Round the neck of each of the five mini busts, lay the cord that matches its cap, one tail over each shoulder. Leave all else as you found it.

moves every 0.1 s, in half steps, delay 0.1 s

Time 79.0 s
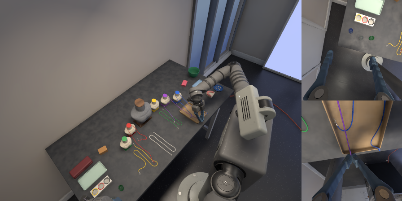C548 R578779442525594476569500572000e633701498 L435735286486598510561500579124e507693229

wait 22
R495474503
R491444507
R486408510
R482386509500500500500
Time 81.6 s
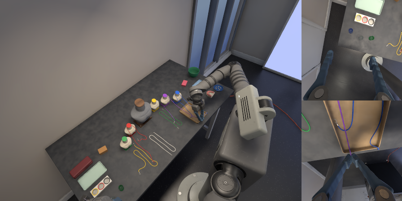C548 R577773443525594476570500572000e633699498 L435735286486598510561500579124e507693229

R476372508504500503500
R470366507507500507500
R467366505516498515500
R463366502524498524500e478440500
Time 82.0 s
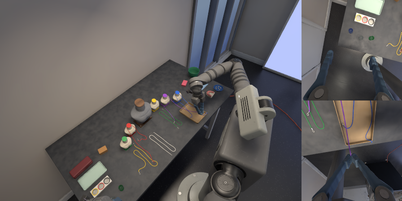C548 R573753444521595479570500572000e631692499 L435735286486598510561500579124e507693229

R462368500530500529500e472434497
R458368497533500534500
R454368494533500534500
R452368494533500534500
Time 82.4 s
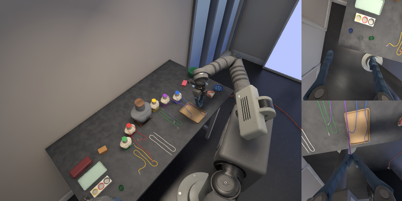C548 R566729444503600497569500572000e626681498 L435735286486598510561500579124e507693229

R452368494533500534500
R454368494533500534500
R459366493533500534500
R463366494533500536500
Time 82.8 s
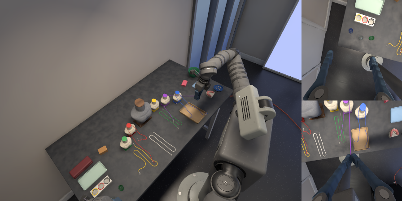C548 R559710443486598513569500572000e619667495 L435735286486598510561500579124e507693229

R468364495533500536500
R472364497533500534500
R478362498533500532500
R484360497531500532500
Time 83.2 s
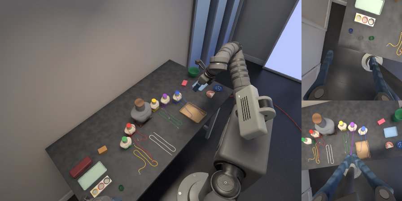C548 R553685443466588533569500572000e618652489 L435735286486598510561500579124e507693229

R492356499530500529500
R498356500528500529500
R504356501526500529500
R508356501526500529500
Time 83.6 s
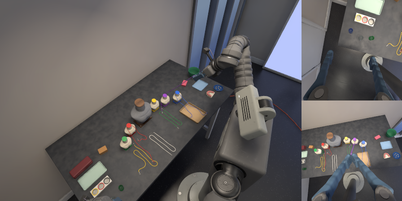C548 R552665443454577544569500572000e624639481 L435735286486598511561500579124e507693229

R512356502528500529500
R514356502528500527500
R514358502528502527500e544458453
R514364502526502527500
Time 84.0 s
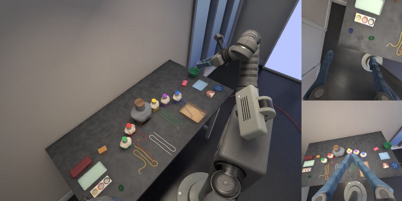C548 R554641443443562554569500572000e633631472 L435735286486598511561500579124e507693229

R512384502522500524500
R510404502517500519500
R506438501512500512500
hold
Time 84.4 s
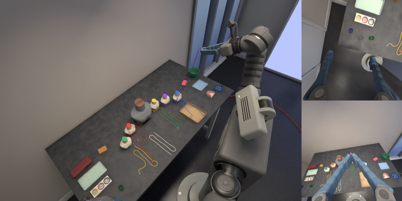C548 R556623443437548561569500572000e637627467 L435735286486598511561500579124e507693229

hold
R500498500502500502500
hold
hold
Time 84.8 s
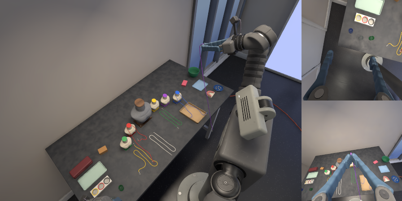C548 R556620443436545562569500572000e638627467 L435735286486598510561500579124e507693229

hold
hold
hold
hold
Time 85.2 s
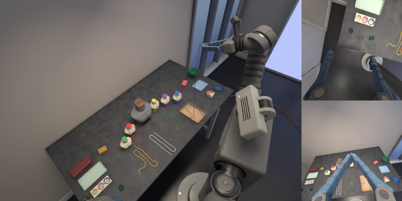C548 R556620443436545562569500572000e638627467 L435735286486598510561500579124e507693229

hold
hold
hold
hold
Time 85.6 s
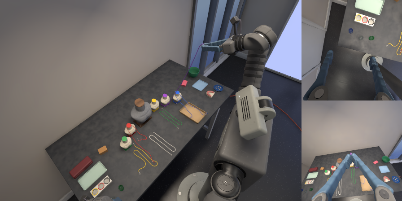C548 R556620443436545562569500572000e638627467 L435735286486598510561500579124e507693229

hold
hold
hold
hold
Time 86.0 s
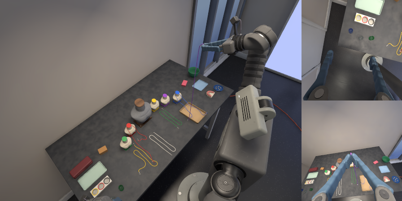C548 R556620443436545562569500572000e638627467 L435735286486598510561500579124e507693229

hold
hold
hold
hold
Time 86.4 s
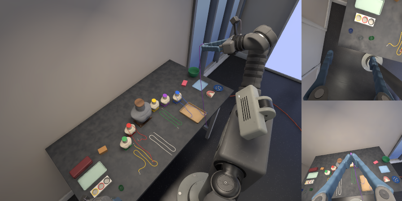C548 R556620443436545562569500572000e638627467 L435735286486598510561500579124e507693229

hold
hold
hold
hold
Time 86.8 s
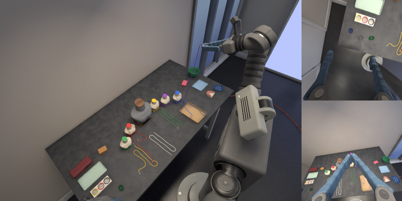C548 R556620443436545562569500572000e638627467 L435735286486598510561500579124e507693229

hold
hold
hold
hold
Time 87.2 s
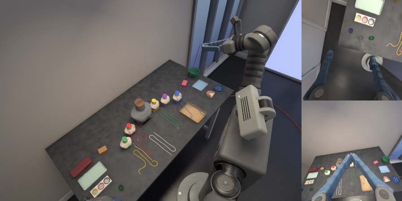C548 R556620443436545562569500572000e638627467 L435735286486598510561500579124e507693229

hold
hold
hold
hold
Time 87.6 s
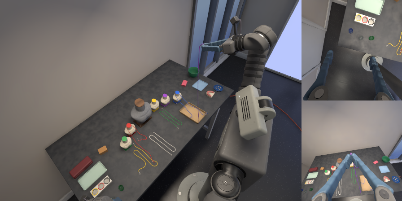C548 R556620443436545562569500572000e638627467 L435735286486598510561500579124e507693229

hold
hold
hold
hold
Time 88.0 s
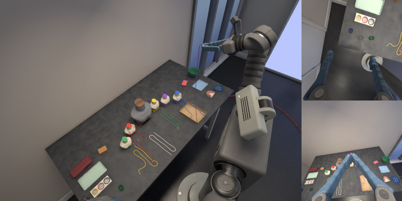C548 R556620443436545562569500572000e638627467 L435735286486598510561500579124e507693229

hold
hold
hold
hold
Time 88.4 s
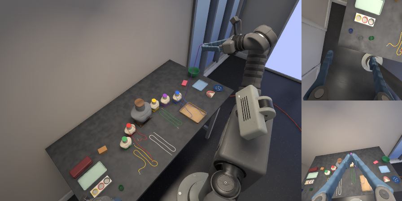C548 R556620443436545562569500572000e638627467 L435735286486598510561500579124e507693229

hold
hold
hold
hold
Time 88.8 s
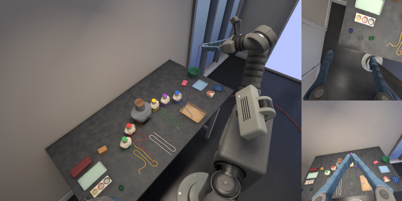C548 R556620443436545562569500572000e638627467 L435735286486598510561500579124e507693229

hold
hold
hold
hold
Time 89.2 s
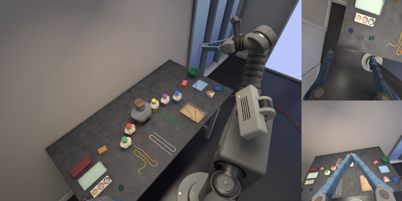C548 R556620443436545562569500572000e638627467 L435735286486598510561500579124e507693229

hold
hold
hold
hold
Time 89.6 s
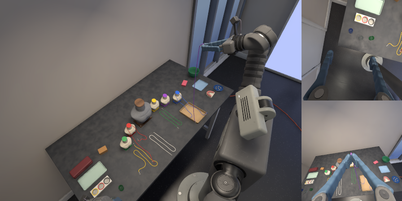C548 R556620443436545562569500572000e638627467 L435735286486598510561500579124e507693229

hold
hold
hold
hold
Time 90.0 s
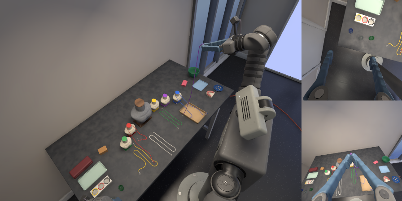C548 R556620443436545562569500572000e638627467 L435735286486598510561500579124e507693229

hold
hold
hold
hold
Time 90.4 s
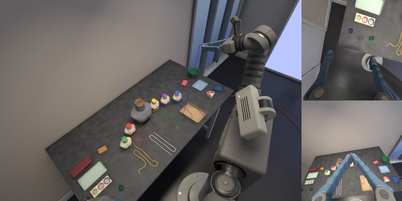C548 R556620443436545562569500572000e638627467 L435735286486598510561500579124e507693229

hold
hold
hold
hold
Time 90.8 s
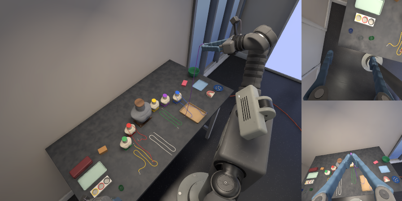C548 R556620443436545562569500572000e638627467 L435735286486598510561500579124e507693229

hold
hold
hold
hold
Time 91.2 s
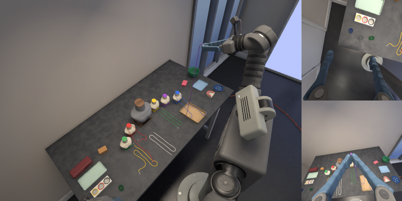C548 R556620443436545562569500572000e638627467 L435735286486598510561500579124e507693229

hold
hold
hold
hold
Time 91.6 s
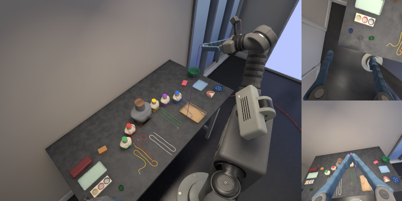C548 R556620443436545562569500572000e638627467 L435735286486598510561500579124e507693229

hold
hold
hold
hold
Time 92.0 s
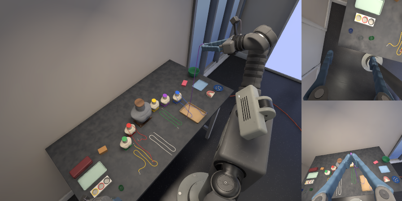C548 R556620443436545562569500572000e638627467 L435735286486598510561500579124e507693229

hold
hold
hold
hold
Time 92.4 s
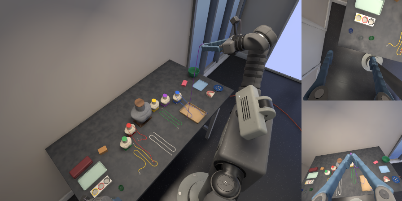C548 R556620443436545562569500572000e638627467 L435735286486598510561500579124e507693229

hold
hold
hold
hold
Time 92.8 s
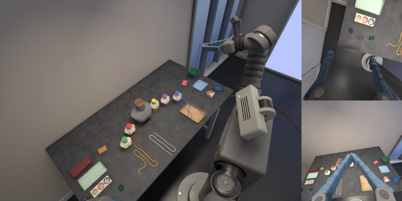C548 R556620443436545562569500572000e638627467 L435735286486598510561500579124e507693229

hold
hold
hold
hold
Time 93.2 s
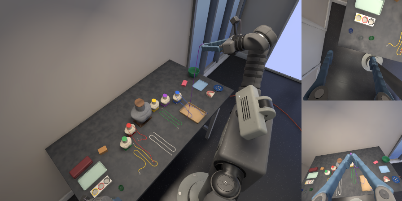C548 R556620443436545562569500572000e638627467 L435735286486598510561500579124e507693229

hold
hold
hold
hold
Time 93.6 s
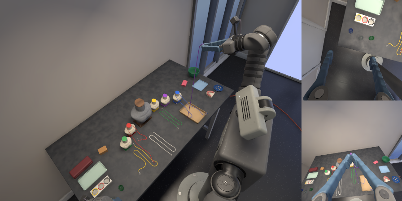C548 R556620443436545562569500572000e638627467 L435735286486598510561500579124e507693229

hold
hold
hold
hold
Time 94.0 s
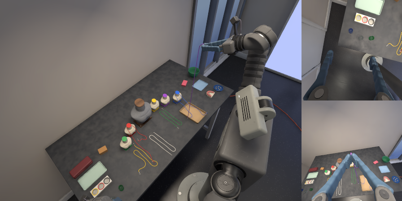C548 R556620443436545562569500572000e638627467 L435735286486598510561500579124e507693229

hold
hold
hold
hold
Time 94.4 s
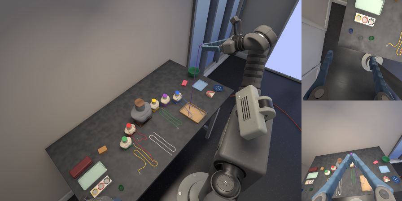C548 R556620443436545562569500572000e638627467 L435735286486598510561500579124e507693229

hold
hold
hold
hold
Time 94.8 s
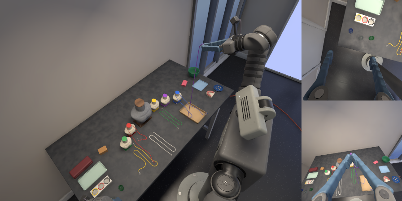C548 R556620443436545562569500572000e638627467 L435735286486598510561500579124e507693229

hold
hold
hold
hold
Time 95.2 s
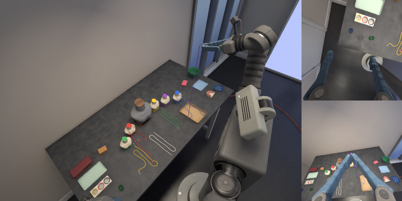C548 R556620443436545562569500572000e638627467 L435735286486598510561500579124e507693229

hold
hold
hold
hold
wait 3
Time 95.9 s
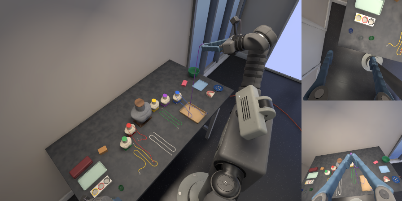C548 R556620443436545562569500572000e638627467 L435735286486598510561500579124e507693229

hold
hold
hold
hold
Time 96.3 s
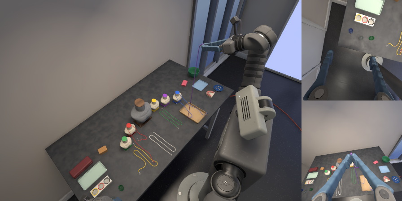C548 R556620443436545562569500572000e638627467 L435735286486598510561500579124e507693229

hold
hold
hold
hold
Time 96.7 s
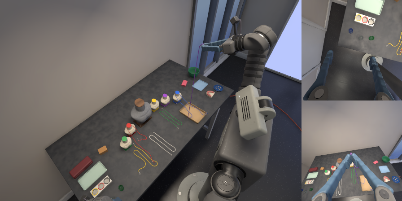C548 R556620443436545562569500572000e638627467 L435735286486598510561500579124e507693229

hold
hold
hold
hold
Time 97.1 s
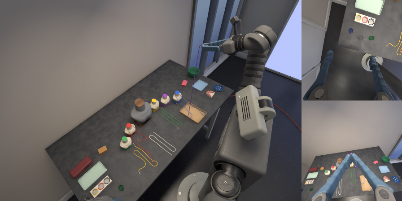C548 R556620443436545562569500572000e638627467 L435735286486598510561500579124e507693229

hold
hold
hold
hold
hold
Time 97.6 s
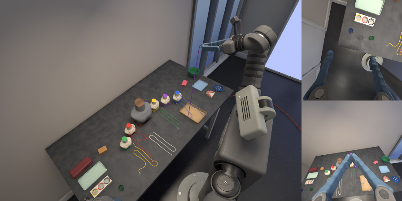C548 R556620443436545562569500572000e638627467 L435735286486598510561500579124e507693229

hold
hold
hold
hold
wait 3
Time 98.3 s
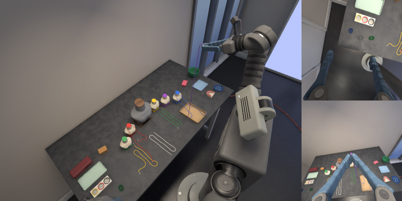C548 R556620443436545562569500572000e638627467 L435735286486598510561500579124e507693229

hold
hold
hold
hold
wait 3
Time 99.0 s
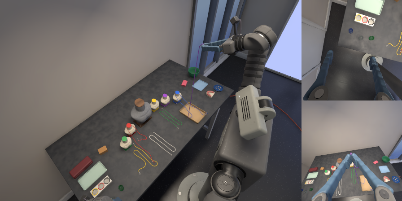C548 R556620443436545562569500572000e638627467 L435735286486598510561500579124e507693229

hold
hold
hold
hold
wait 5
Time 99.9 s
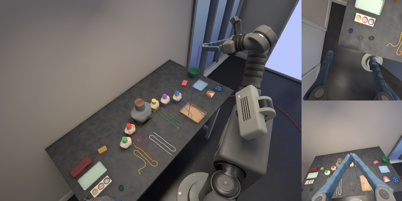C548 R556620443436545562569500572000e638627467 L435735286486598510561500579124e507693229

hold
hold
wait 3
R500504500498500498500
R500528500493500493500
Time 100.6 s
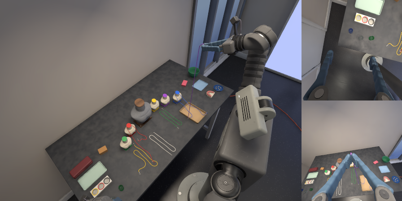C548 R556620443436546562569500572000e638627467 L435735286486598510561500579124e507693229

R500560500488500488500
R502596500481500481500
R502624500476500474500
R502640500471500469500e464542549
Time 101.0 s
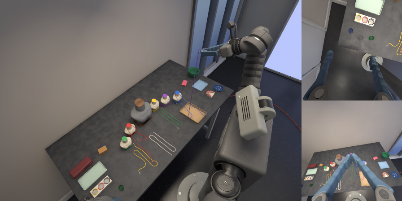C548 R556633443440556557569500572000e636630471 L435735286486598510561500579124e507693229

R502650500469500466500e454550555
R504652501467500466500e452558557
R504652501467500466500e454564557
R504652499467500466500e454570557
